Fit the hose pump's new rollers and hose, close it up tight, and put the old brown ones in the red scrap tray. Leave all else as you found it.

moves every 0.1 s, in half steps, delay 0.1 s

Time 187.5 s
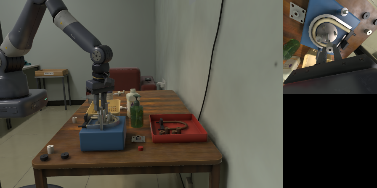C514 R453569477489599511430500429022e403451489

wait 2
R500514500
R500532500
R498540501
R498534501
R498520501
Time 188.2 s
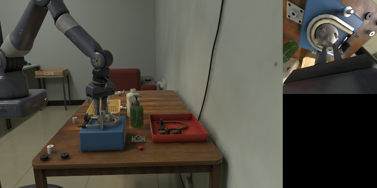C514 R453575477489599511430500429022e406454488

hold
hold
R499502498500500500514
hold
hold
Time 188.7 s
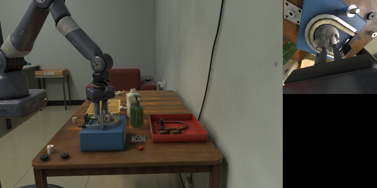C514 R453577477489599511430500429026e407455487

R498496501
R498492501
R498470501
R495446499
R480446489499502498500
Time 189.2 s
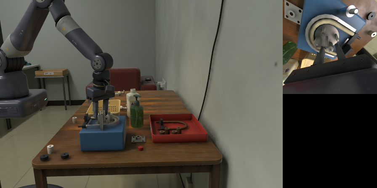C514 R453575477489599511430500429036e406454488

R458462475496502498500
R432482458495502496500
R411496445494504494500
R401508439493504492500
R398518438492504493500
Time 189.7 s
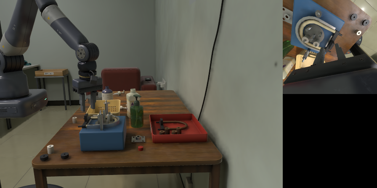C514 R436567467493600507428500431036e391443484

R402530441493504495500
R407542442493504495500
R416558449493502495500
R428570458494502497500
R456564475496502498500
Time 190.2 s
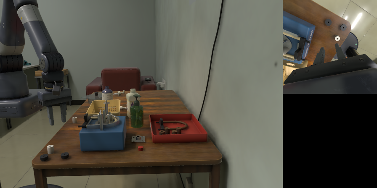C514 R414577453499600502426500433036e385443475

R479552487
R493530495
hold
hold
hold
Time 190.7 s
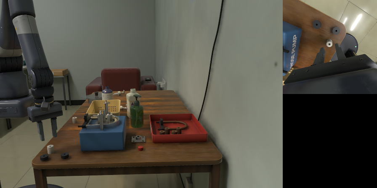C514 R408588449500600500426500433036e388449466

R499518503
R500540504
R500552504
R501552502
R500534500
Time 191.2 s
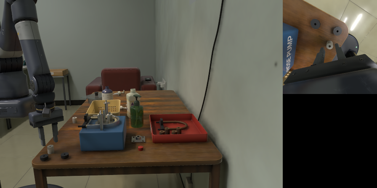C514 R408595449500600500426500433036e392455463

hold
hold
hold
R498500501500500500464
hold
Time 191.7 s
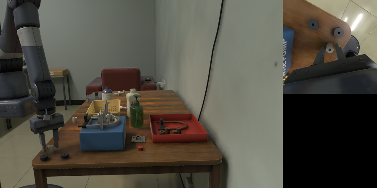C514 R408599449500600500426500433036e395458461

hold
hold
hold
hold
R500496500
R500486500
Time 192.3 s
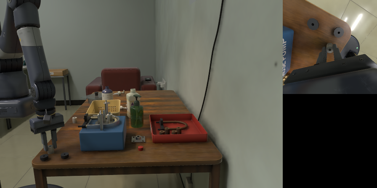C514 R408600449500600500426500433022e395459461

R501472502500498500500
R512446505500486500500
R528424512500470500500
R551412521500446500500
R570414527500426500500
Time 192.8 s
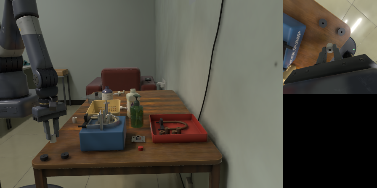C514 R412586451500600500437500422022e390450468

R584422530500414500500
R588432533500410500500
R588442533500410500500
R586448534500408500500
R586456534502408499500
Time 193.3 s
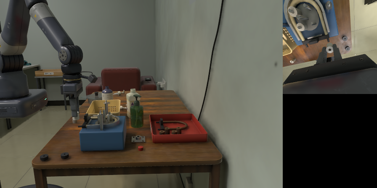C514 R435568460500600499513499401022e389442483

R583466533502412499500
R568484526500428500500
R549498518500448500500
R524510509502474499500
R505514501
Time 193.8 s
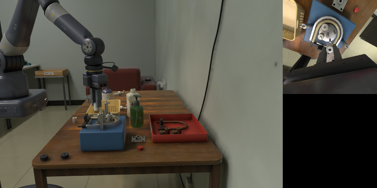C514 R453562467499600500570500429022e396445488

R499510498
R497504499499500498500
R498500501
hold
hold
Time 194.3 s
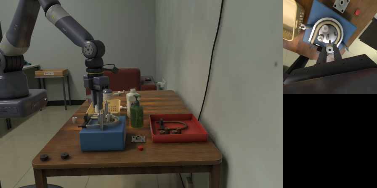C514 R453564467500600500571500430022e397446488

R499504498
R498510497
R499514498
R497514499
R498516501
R497514499
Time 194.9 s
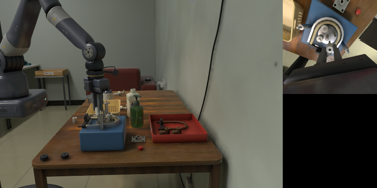C514 R453567466500600500571500430022e399448487

R498508501
hold
hold
R499500498
R499502498
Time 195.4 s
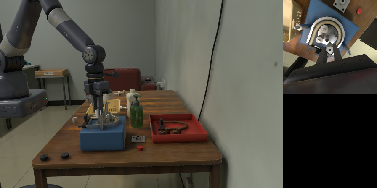C514 R453569466500600500571500430022e400448487

R500516500
R500530500
R499538498
R497534499
R498520501
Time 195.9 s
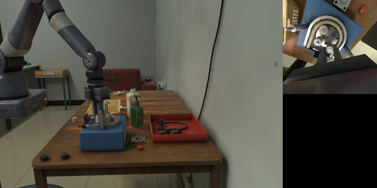C514 R453577466500600500571500430022e404452485

R500506500
hold
hold
R497500499500500500514
hold
hold
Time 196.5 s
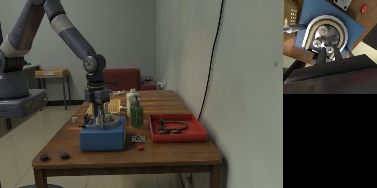C514 R453578466500600500571500430034e404453485

hold
R500482500
R500452500
R492436509498496501500
R479440528497488502500
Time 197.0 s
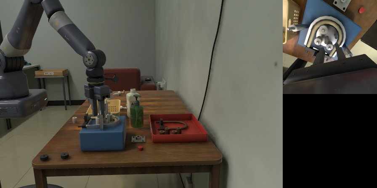C514 R453571466500600500572500430036e402450486

R463456553496478505500
R445474577492468507500
R433490593491462508500
R429502598490458506500
R431510597490458506500
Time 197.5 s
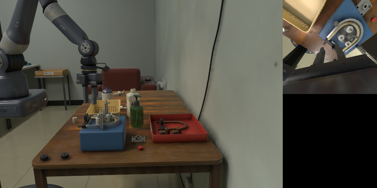C514 R438564488496600491590499455036e390439501

R433516596490460506500
R433522596489460504500
R433528596490460503500
R434534595490460503500
R435540592489460501500
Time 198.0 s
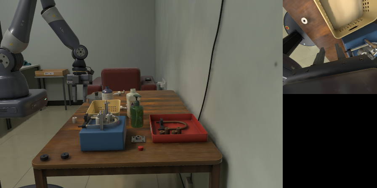C514 R422570511498598480599500488036e386436514

R439548587489462501500
R445556582491466500500
R456560564493474499500
R472556539497484499500
R487540517500492500500
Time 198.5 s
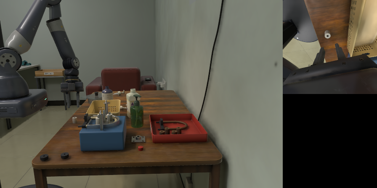C514 R407584531506595471598500519036e390444537

R496518505
hold
hold
hold
hold
R501500497
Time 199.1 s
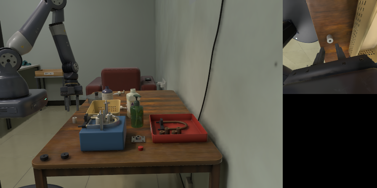C514 R407587533506596471598500521036e393448543

hold
R501498497
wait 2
R499500498
R502512499
R504530500
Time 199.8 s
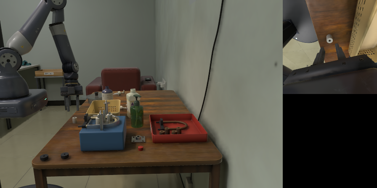C514 R407588533506596471598500521036e393448542

R504546500
R503554498
R501544497
hold
hold
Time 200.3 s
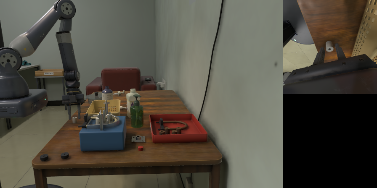C514 R408599533506596471598500521036e402458547

hold
R497500499
hold
hold
R501498497500500500464
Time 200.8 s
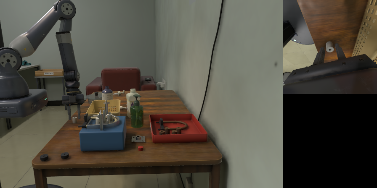C514 R408599533506596471598500521036e402459548

hold
hold
hold
hold
hold
R497490499
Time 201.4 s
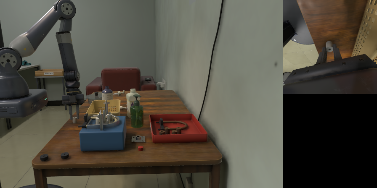C514 R408599533506596471598500521022e402459548

R497472499
R505442493500506500500
R515412478500520500500
R529398458500542500500
R544404436500564500500
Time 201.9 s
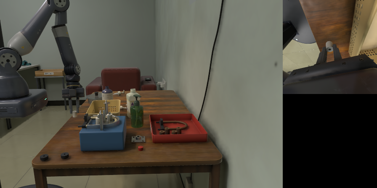C514 R409587531504596471599500514022e395448540

R557420422498580501500
R567432411498592501500
R573446406498600501500
R575456405499602498500
R573466406499600498500
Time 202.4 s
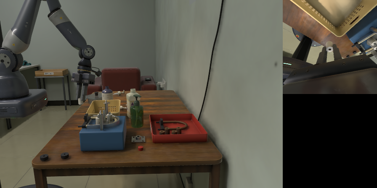C514 R427565508480596478575501434022e392440513

R572472408497598499500
R577478408498600501500
R578484410500600500500
R576490411499600498500
R578494410499600498500
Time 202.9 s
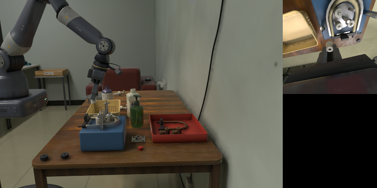C514 R446559486470595500501500400022e401447498

R571502418499590498500
R556514436500570500500
R537520460500546500500
R516522484499520498500
R502516496
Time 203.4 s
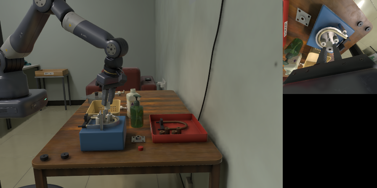C514 R462561467477595520434500425022e410460482

R497508502
hold
hold
hold
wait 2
R497498502
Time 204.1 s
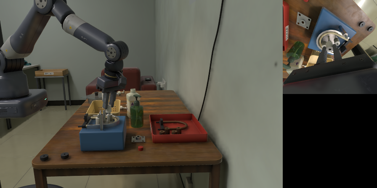C514 R463564467479596520432500426022e410461481

hold
hold
hold
R498504501
R496508500
R496512500
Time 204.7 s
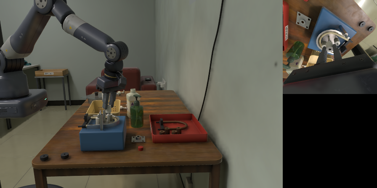C514 R463564467479596520432500426022e410461482

R497512499
R498516501
R498516501
hold
R498502501
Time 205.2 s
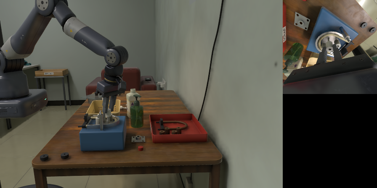C514 R462568467479596520432500426022e412463481

hold
hold
R498514501
R498532501
R498540501
R498534501
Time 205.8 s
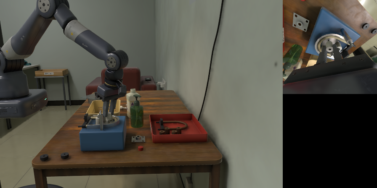C514 R463573467478596520432500426022e413464480

R498520501
R498506501
hold
hold
R498500501500500500514
hold
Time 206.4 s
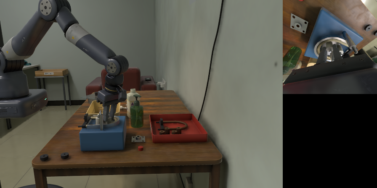C514 R463577467479596520432500426022e415467480

hold
hold
hold
hold
R497484499
R497458499
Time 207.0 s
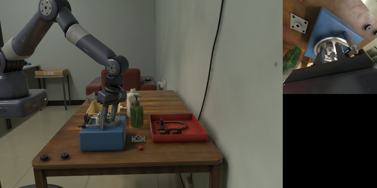C514 R463577467478596520433500426036e415467480

R505450501499494498500
R518462503495484496500
R539486508492472491500
R562506511491456484500
R575526515489444481500
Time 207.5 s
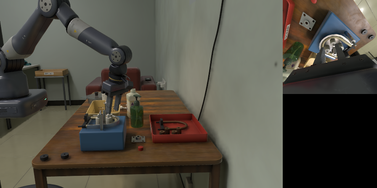C514 R469569468481597513445500417036e413464483

R582540515490440478500
R581554516494442478500
R573568516497446479500
R555568512497460483500
R529558506499478489500
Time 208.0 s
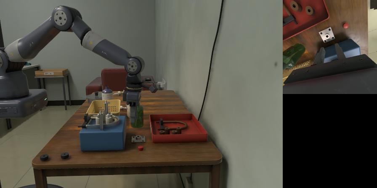C514 R490583473496600501494500400036e423476489

R511538503499490494500
R501516502
hold
hold
hold
R500522500
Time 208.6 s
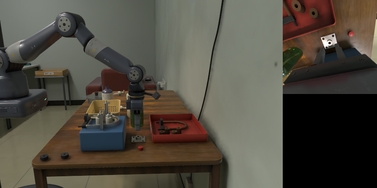C514 R492589473500600500501500400036e426482489

R503544501
R501554502
R500546500
R497528499
hold
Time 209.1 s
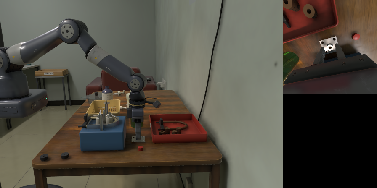C514 R493600473500600500501500400036e428489489

hold
hold
R498498501500500500464
hold
hold
hold
